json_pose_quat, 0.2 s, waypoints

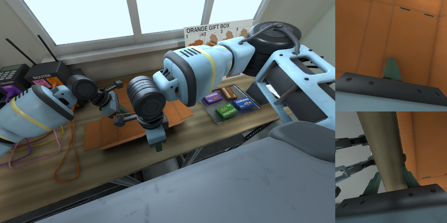R 350 -34 65, -7 -1 -100, 100 2 -7, 58. L 545 63 18, 3 -43 -90, -100 -3 -1, 0. Base. Head -18 53. Camera 184 -23 449, 57 -19 -80, -31 -95 0
{"right": {"position": [0.350, -0.034, 0.065], "rotation": [0.021, -0.698, -0.715, 0.027], "gripper": 0.058}, "left": {"position": [0.545, 0.063, 0.018], "rotation": [0.151, 0.700, -0.678, 0.164], "gripper": 0.000}, "base": [0.000, 0.000, 0.000], "head": [-0.315, 0.925]}

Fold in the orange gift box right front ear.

{"right": {"position": [0.379, -0.031, 0.073], "rotation": [0.026, -0.698, -0.715, 0.025], "gripper": 0.060}, "left": {"position": [0.541, 0.062, 0.009], "rotation": [0.156, 0.700, -0.679, 0.157]}, "head": [-0.313, 0.925]}
